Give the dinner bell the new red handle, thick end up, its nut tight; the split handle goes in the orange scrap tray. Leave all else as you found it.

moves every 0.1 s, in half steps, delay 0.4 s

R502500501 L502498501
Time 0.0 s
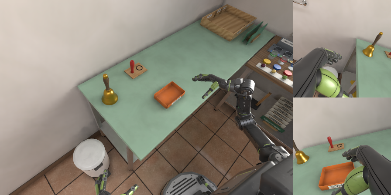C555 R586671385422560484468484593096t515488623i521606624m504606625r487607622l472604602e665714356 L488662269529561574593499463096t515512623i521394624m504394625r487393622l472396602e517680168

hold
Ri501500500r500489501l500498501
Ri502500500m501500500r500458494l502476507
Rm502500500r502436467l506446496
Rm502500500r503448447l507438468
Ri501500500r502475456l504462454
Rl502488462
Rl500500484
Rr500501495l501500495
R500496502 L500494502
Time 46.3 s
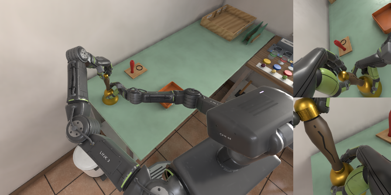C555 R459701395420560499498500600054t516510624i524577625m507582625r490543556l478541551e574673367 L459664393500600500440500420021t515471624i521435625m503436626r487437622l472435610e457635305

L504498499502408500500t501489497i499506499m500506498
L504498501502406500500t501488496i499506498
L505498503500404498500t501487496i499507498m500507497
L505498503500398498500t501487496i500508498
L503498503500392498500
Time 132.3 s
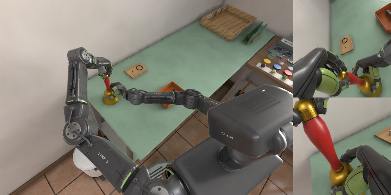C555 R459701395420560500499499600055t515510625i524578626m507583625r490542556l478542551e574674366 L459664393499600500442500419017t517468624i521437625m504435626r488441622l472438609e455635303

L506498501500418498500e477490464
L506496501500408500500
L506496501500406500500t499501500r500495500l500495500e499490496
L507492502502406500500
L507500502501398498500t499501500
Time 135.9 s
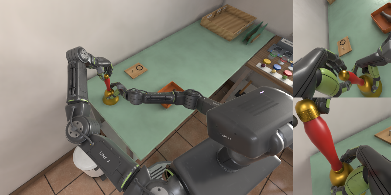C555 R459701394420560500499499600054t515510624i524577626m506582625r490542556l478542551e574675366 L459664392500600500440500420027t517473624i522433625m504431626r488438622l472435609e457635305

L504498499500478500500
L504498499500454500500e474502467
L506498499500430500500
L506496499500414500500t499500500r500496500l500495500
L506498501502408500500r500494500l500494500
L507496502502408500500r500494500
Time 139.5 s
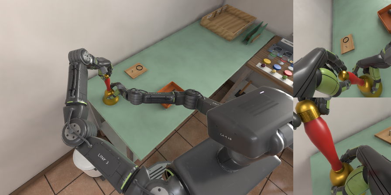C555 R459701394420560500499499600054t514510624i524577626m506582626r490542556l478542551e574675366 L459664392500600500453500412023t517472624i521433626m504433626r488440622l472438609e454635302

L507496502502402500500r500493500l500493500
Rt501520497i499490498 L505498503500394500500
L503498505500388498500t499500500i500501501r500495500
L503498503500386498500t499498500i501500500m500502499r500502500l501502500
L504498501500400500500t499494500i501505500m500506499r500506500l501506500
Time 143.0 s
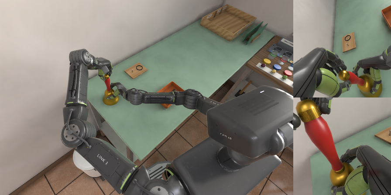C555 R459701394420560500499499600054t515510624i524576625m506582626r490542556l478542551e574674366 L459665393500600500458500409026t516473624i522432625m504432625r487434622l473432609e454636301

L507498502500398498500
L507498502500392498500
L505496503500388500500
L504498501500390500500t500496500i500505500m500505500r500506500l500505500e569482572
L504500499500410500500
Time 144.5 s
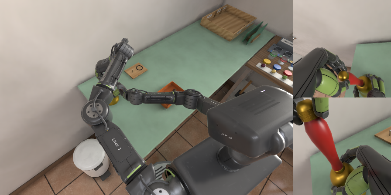C555 R459701394420560500499499600054t515510624i524576625m506582626r490542556l478542551e574674366 L460665393499600500599501486018t515469624i521437625m504437625r487442622l472440609e468628315

L501496498500536500500m501510496
L501496498500548500500t502475490i498518494m501509497e466498471
L501496498500552500500t501479492i498515495m501508497
L500496498500552500500t502476491i499517494m501509497
L500496498500554500500t501473489i499519493m501509496
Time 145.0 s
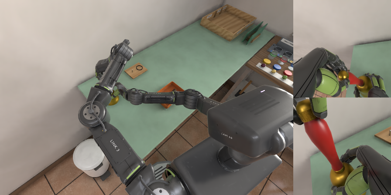C555 R460701394420560500499499600054t515510624i524576625m506582626r490542556l478542551e574674366 L460665393499600500597501474016t516467623i522437625m503437625r487443622l472440609e466628314

L500496498500554500500t501471487i499520492m501510496
L500496498500554500500
L500496498500554500500
Rt501521498i499492499m499489497 L500496498502552500500
L500496498502552500500e485510481
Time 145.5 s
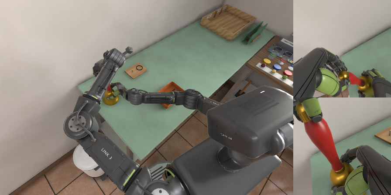C555 R459701394420560500499499600054t515510624i524576625m506582626r490542556l478542551e574674366 L460665393499600500573500432016t517468624i521437626m504438625r487443622l472440609e457629305

L498496499500554500500
L498496500500554500500
L500496500500554500500
L500496500500552502500
L500496500502552501500t499472488
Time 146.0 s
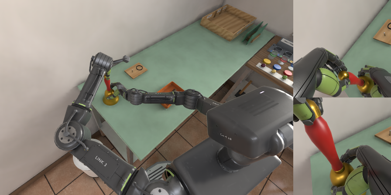C555 R459701394420560500499499600054t515510624i524576625m506582625r490542556l478542551e574674366 L460665393500600500533500405016t517468623i521437625m504438625r487443622l472440609e451632297

Re500500498 L500496500500554500500e510504514
L502498500500554500500
L502496501500552500500
L502498500500540500500
L502498500500526500500
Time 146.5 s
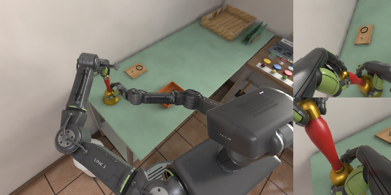C555 R459701394420560500499499600054t516510624i524576625m506582625r490542556l478542551e574675366 L459665393499600500484500401015t518468623i521437626m504438625r487443622l472440609e450636296

L502498500500520500500t496472488
Rt499521497 L502496500500518500500
L502498500500518502500
L504498499500518502500
hold
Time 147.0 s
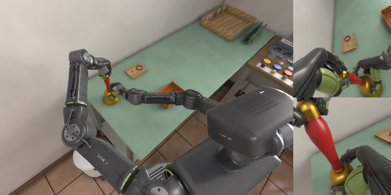C555 R459701394420560500499499600054t516510624i524576625m506582625r490542556l478542551e574675366 L459665393500600500450500413015t519467623i521437626m504438625r487443622l472440609e454636301

R502498500 L504498499500494500500
hold
Rt498521497m501490499 Lt494472488
hold
hold
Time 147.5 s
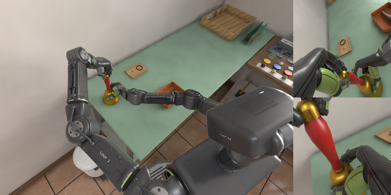C555 R459701394420560500499499600054t516510624i524576625m506582625r490542556l478542551e574675366 L459665393500600501440500420015t519467623i521436626m504439625r487443622l472440609e457635305

L502498500500508500500
L502498500500516500500
L504498499500520502500
L504498499500520502500
L504498499500514500500
L503498497500494500500t493472487m501508496
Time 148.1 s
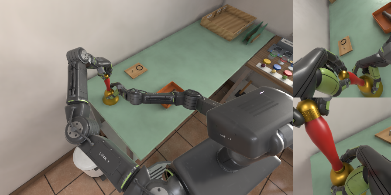C555 R459701394420560500500499600053t516511624i524576625m507582625r490542556l478542551e574675366 L459665393500600501440501420015t518468624i521436626m504439625r487443622l472440609e456636304

hold
hold
hold
hold
Rt498512499i499495499m500493499 Lt495483494i500513496m501505498
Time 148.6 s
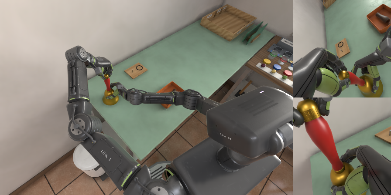C555 R459701394420560500500499600053t516511624i524576625m507582625r490542556l478542551e574675366 L459665393500600501436501423015t517468623i521436626m504438625r487443622l472440609e458635306

Rt500502500i500499500m500499500 Lt499497499i500502499m500501499
Rt500498500i500502500m500502500 Lt500502500i500498500m500498500r500498500l500498500
Rt500496500i500504500m500504500 Lt500504500i499497500m500496500r500496500l500496500
Rt500493500i500512500m500508500r500499502l500499501 Lt499508500i499493500m500492500r500488500l500491500
R504494499t499482499i500523500m500518500r500497503l500500503 L504494499t498522500i499480499m500481500r500478500l499480501
R512488497t499486500i500519500m499513500r500498506l500499504 L506482499t498525500i500477499m500476500r500473500l498473499
R522480499t499492500i499510500r500499504l501497504 L505466497t499519500i500484499m500482500l499479499
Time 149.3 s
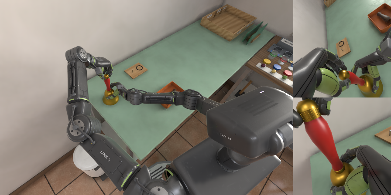C555 R459702394420560500500499600057t516509624i524577625m507584625r490542556l478542551e574675366 L459665393500600501436501423019t517469624i521434626m504436625r487442622l472439609e458635306

R531476499r500500503l501498505 L502450489503500497500i500494500r500489499l501489498
R534472498r500501504 L495440479507500494500m500498500
R536470497t500501500 L482446461516500488500
R541468498r500500503l500500502 L472462443521500483500
R551462498e543490525 L465476432525500477500
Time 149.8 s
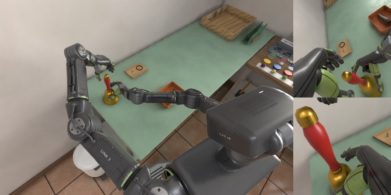C555 R462699394420560500499499600092t515493624i524600626m506600625r490540561l478539556e576675367 L459660393500600501436501424069t515495624i521411625m504411625r487413622l471410609e458633306

R559454498500500500500e552484529 L467482430527502477500
R562450500 L471486437524502478500
R560456500 L477488448520500481500e475528438
R546466501r500500501 L485492462515500486500
R531478501 L490494474508500492500
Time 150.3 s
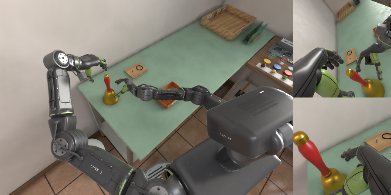C555 R473691394420560500500499600090t515494625i524599626m506600625r490540565l478539560e586674373 L453649380514597519437524426071t515496624i521410625m504411625r487410621l472409609e448637292

R514488499 L495496487505500495500
R506494501
hold
L504496499
hold
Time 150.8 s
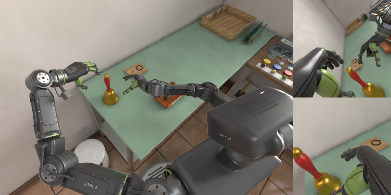C555 R485682394420560500500499600090t515494624i524599626m506600625r490540566l478539560e597671378 L448647370526591533441542431071t515496624i521410625m504411625r487410621l472409609e442644277

hold
hold
hold
hold
hold
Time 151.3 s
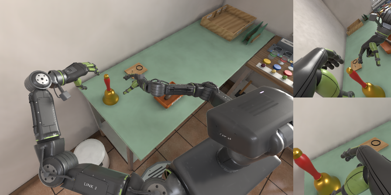C555 R485682394420560500500499600090t515494624i524599626m506600625r490540566l478539560e598671378 L448647370527590533442543431071t515496624i521410625m504411625r487410621l472409609e441645276

hold
hold
hold
hold
hold
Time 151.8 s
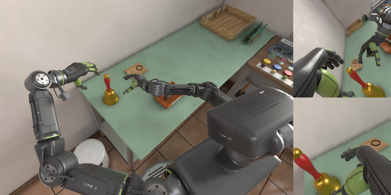C555 R485682394420560500500499600090t515494624i524599626m506600625r490540566l478539560e598671378 L448647370527590533442543431071t515496624i521410625m504411625r487410621l472409609e441645276

done
